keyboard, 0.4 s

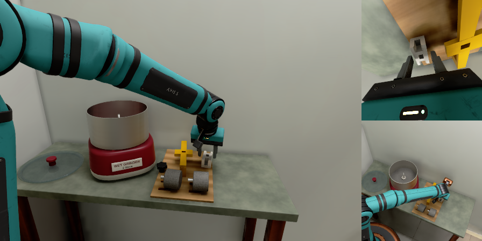R 106 409 727, 8 94 33, -97 0 24, 46. Camera 460, 0 35 93, 100 -1 0

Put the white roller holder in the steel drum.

> f13
